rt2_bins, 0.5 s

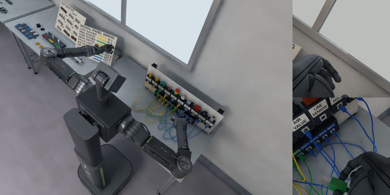R 443 -285 201, 21 74 -64, 45 -65 -61, 5, tips 15 25 91, 17 46 93, 6 38 53, -9 36 47, -18 35 43. L 506 400 389, 56 -79 -26, -82 -58 0, 14, tips 14 -21 91, 14 -58 91, 5 -37 62, -8 -33 56, -18 -33 50. Base. Camera -319 -475 1390, 52 31 -79, 64 -75 13

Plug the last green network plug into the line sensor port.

0 142 106 129 170 153 77 255 128 130 127 128 127 127 128 128 128 128 128 127 128 128 128 128 128 128 128 128 128 210 128 128 128 128 128 128 128 128 128 128 128 128 128 128 128 128 128 128
